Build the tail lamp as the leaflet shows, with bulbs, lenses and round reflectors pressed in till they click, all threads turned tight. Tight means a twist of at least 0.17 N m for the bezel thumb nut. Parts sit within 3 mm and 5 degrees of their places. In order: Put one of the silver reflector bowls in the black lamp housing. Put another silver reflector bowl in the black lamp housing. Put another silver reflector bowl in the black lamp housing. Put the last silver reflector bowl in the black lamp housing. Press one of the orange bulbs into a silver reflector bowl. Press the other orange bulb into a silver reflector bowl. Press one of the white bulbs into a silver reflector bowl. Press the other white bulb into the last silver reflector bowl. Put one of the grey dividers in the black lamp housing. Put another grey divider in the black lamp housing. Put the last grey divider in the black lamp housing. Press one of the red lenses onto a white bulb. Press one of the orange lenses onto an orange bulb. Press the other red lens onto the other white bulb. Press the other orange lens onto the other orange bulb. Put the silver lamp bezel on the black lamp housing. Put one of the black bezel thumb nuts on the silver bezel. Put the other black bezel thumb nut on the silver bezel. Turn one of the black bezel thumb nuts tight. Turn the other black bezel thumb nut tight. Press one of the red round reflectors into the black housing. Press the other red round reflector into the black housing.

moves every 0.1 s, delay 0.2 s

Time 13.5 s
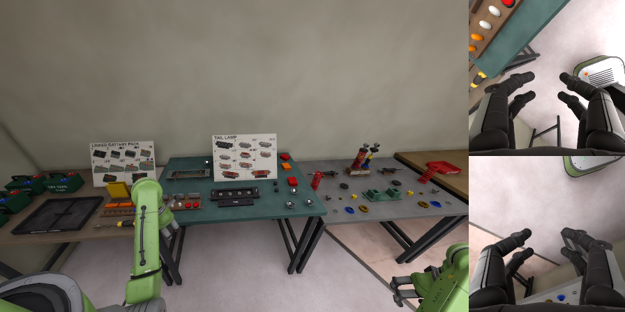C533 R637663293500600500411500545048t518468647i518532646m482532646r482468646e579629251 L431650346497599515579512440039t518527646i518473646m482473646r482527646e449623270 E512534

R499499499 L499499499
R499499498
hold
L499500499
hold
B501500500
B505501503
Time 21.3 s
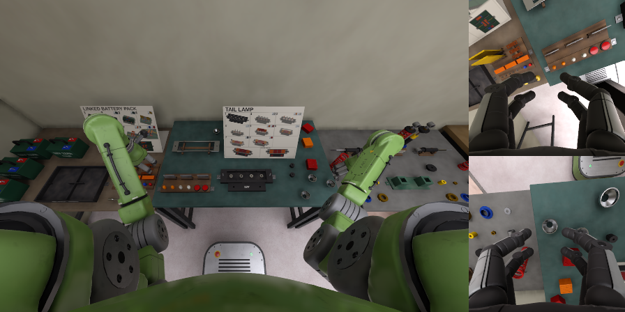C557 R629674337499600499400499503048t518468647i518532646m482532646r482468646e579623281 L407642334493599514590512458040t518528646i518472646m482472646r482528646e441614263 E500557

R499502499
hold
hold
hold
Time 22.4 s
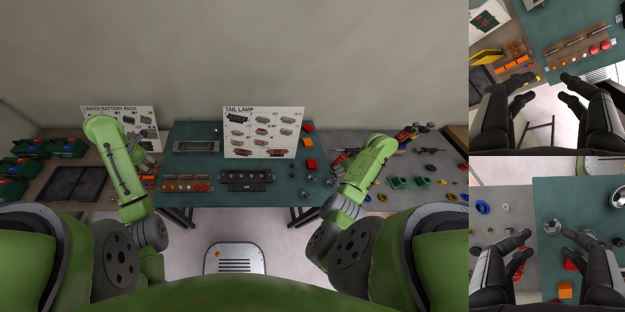C557 R630679339500600500400500499048t518468647i518532646m482532646r482468646e579624281 L407642334493599514590512458040t518528646i518472646m482472646r482528646e441614263 E500557

R492532496501500500500
R493531496
R495524497
R497515498
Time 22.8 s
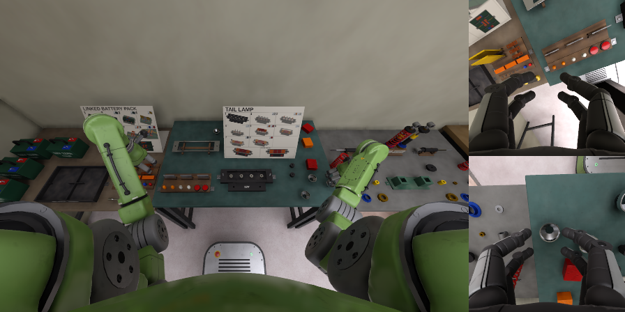C557 R628689338500600500400500499048t518468647i518532646m482532646r482468646e577628279 L408642334493599514590512458040t518528646i518472646m482472646r482528646e441614263 E500557

R499508498
R500502499
hold
hold
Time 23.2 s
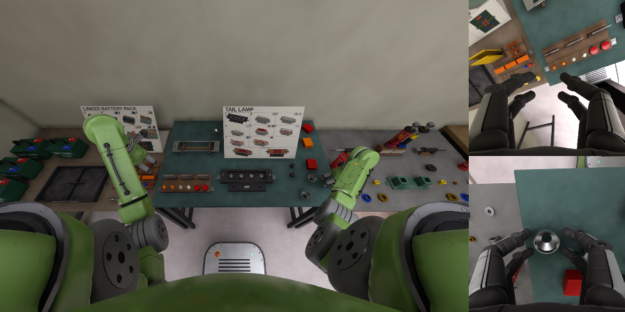C557 R627697337500600500400500499048t518468647i518532646m482532646r482468646e576630278 L407642334493599514590512458040t518528646i518472646m482472646r482528646e441614263 E500557

hold
Rt500503500i500498500m500498500r500502500
Rt500508500i500492500m500492500r500508500
Rt500512500i500489500m500489500r500511500
Rt500512500i500489500m500489500r500511500
Rt500505500i500489500m500489500r500511500
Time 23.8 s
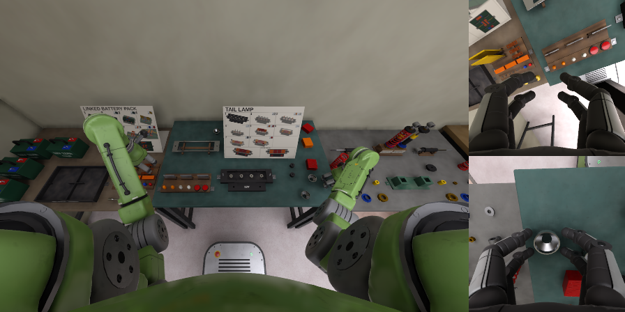C557 R627697337500600500400500499046t518470647i518531646m482531646r482469646e576630278 L408642334493599514590512458040t518528646i518472646m482472646r482528646e441614263 E500557

Ri500500501m500500501r500500501
Rt500504498i500495498m500494498r500505498
Rt500510496i500489495m500488495r500512495
Rt500512495i500484493m500483493r500517493
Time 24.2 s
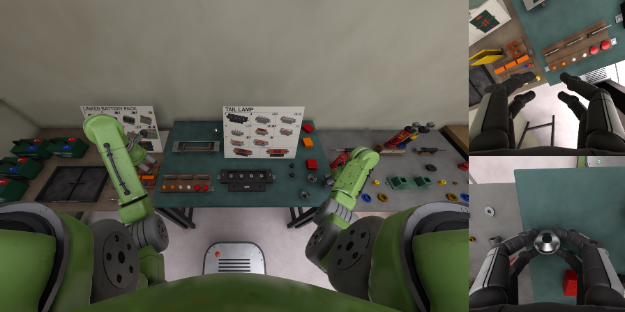C557 R627697337500600500400500499026t518480647i518521647m482522647r482478647e576630278 L408642334493599514590512458040t518528646i518472646m482472646r482528646e441614263 E500557

Ri500486495m500485494
Rt499510497m500486495r500514495
hold
hold
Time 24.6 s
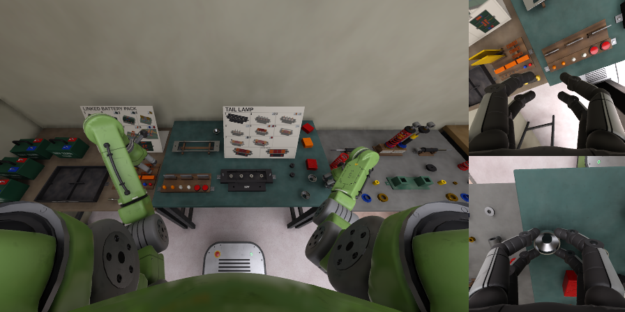C557 R627697337500600500400500499021t519482646i518519645m482519645r482481645e576630278 L407642334493599514590512458040t518528646i518472646m482472646r482528646e441614263 E500557

R499494499
R499487499
R500476499
R498467499
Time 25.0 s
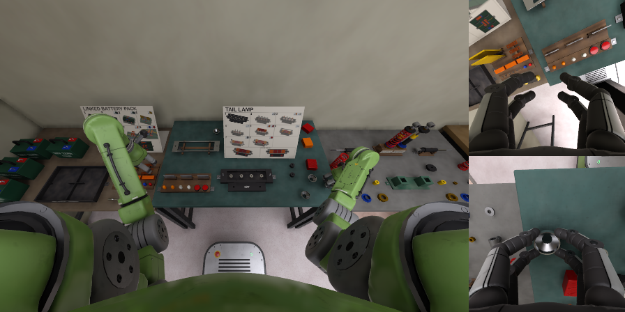C557 R627696337500600500400500499021t519482646i518519645m482519645r482481645e576630278 L407642334493599514590512458040t518528646i518472646m482472646r482528646e441614263 E500557

R488461500
R474461501
R456474504
R441489506
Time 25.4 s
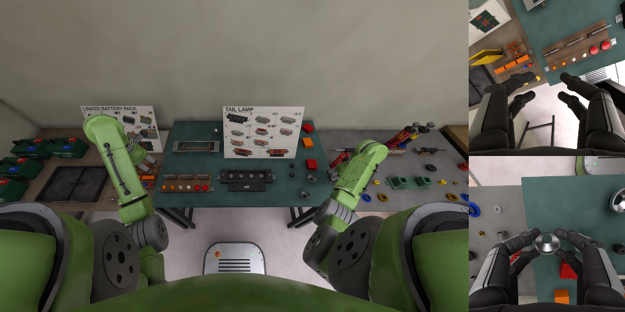C557 R624683337500600501400500499021t519482646i518519645m482519645r482481645e575628278 L407642334493599514590512458040t518528646i518472646m482472646r482528646e441614263 E500557

R434498506
R433500506
R434500506
R434501506
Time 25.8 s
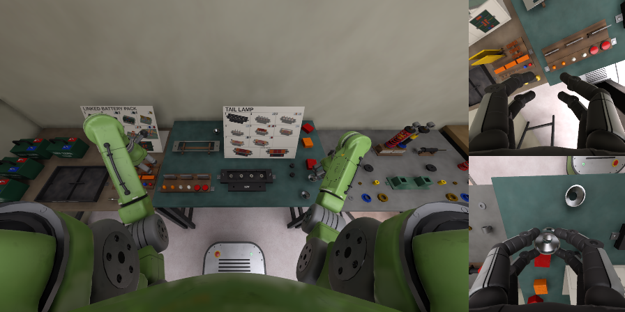C557 R602676340501600501400501499021t519482646i518519645m482519645r482481645e564630274 L408642334493599514590512458040t518528646i518472646m482472646r482528646e441614263 E500557

R434501506
R434500506
R433500506
R434501506
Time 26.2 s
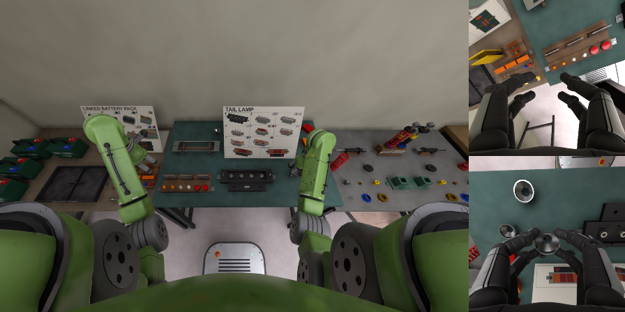C557 R577676342501600501400501499021t519482646i518519645m482519645r482481645e555633270 L408642334493599514590512458040t518528646i518472646m482472646r482528646e441614263 E500557

R434501506
R434500506
R434500506
R435500505
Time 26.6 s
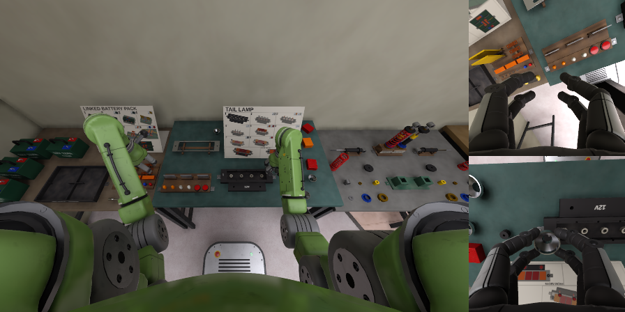C557 R549676346501600500400501499021t519482646i518519645m482519645r482481645e548634271 L408642334493599514590512458040t518528646i518472646m482472646r482528646e441614263 E500557

R442502504
R452504504
R467509503t499510496i501487496m501487496r501513496
R480512501
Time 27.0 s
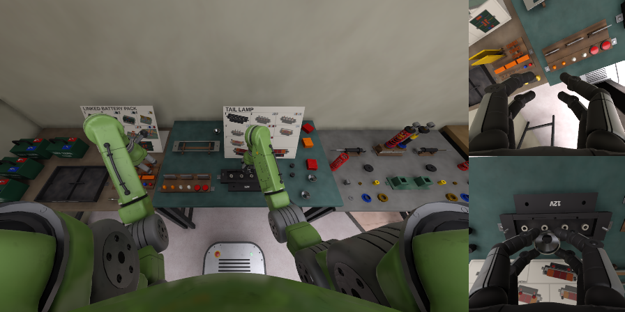C557 R518677348501600500400501499021t519482646i518519645m482519645r482481645e539633277 L408642334493599514590512458040t518528646i518472646m482472646r482528646e442614263 E500557

R491511499i501487496m501487496r501513496
R498506499i501487495m501486495r501513495
Ri501487495m501486495r501513495
R501500499i501487495m501486495r501513495
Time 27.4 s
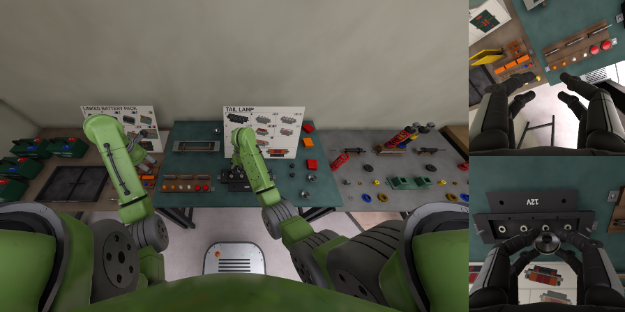C557 R508681350501600500400501499021t519483646i518519646m482520646r482481646e536633279 L408642334493599514590512458040t518528646i518472646m482472646r482528646e442614263 E500557

Ri501487495m501486495r501512495
Ri501487495m501486495r501512495
Ri501487495m501486495r501512496
Ri501487495m501486495r501512496
Ri502487495m502486495r502512496
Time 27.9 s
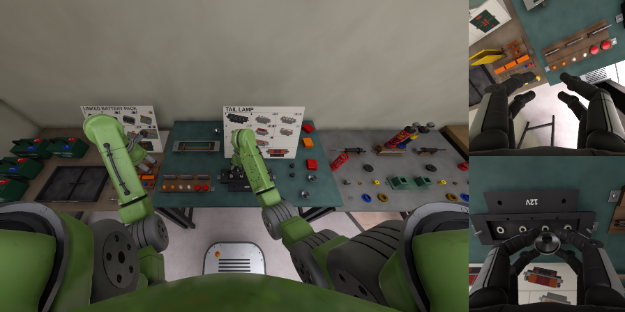C557 R508682350500600500400500499021t519483646i518519645m482520646r482481645e536634279 L408642334493599514590512458040t518528646i518472646m482472646r482528646e442614263 E500557

Ri502487496m502486495r502513496
Ri502487496m502486495r502513496
Ri502487496m502486495r502513496
Ri502487495m502486495r502513495
Ri502487495m502486495r502512495
Ri502487495m502486495r502512495
R502499499i502487495m502486495r502512496
Ri502487495m502486495r502512496
Ri502487495m502486495r502512496
Ri502487496m502486495r502512496
